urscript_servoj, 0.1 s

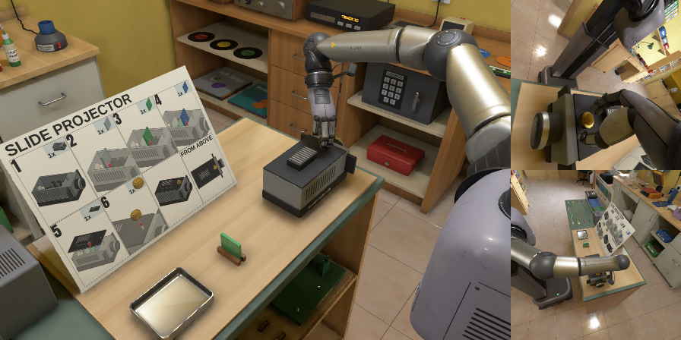R joints 117 55 41 62 144 99 48, 452 -354 924, 1 -1 -100, -61 79 -1, 40, tips 13 13 105, 20 66 105, 5 66 105, -8 34 56. Torso joints 735. Base. Camera 101 423 1483, 45 -65 -62, -82 -57 0
servoj([2.0403, 0.9664, 0.7095, 1.0875, 2.5055, 1.7297, 0.8345])
rq_move(127)
set_thumb([0.013, 0.013, 0.105])
set_index([0.020, 0.066, 0.105])
set_middle([0.005, 0.066, 0.105])
set_ring([-0.008, 0.034, 0.056])
set_torso([0.735])
set_base([0.000, 0.000, 0.0000])

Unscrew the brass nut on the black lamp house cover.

servoj([2.2120, 1.1938, 0.6438, 1.3054, 2.5320, 1.3973, 1.4021])
set_ring([-0.009, 0.034, 0.056])
set_base([0.000, 0.000, -0.0002])
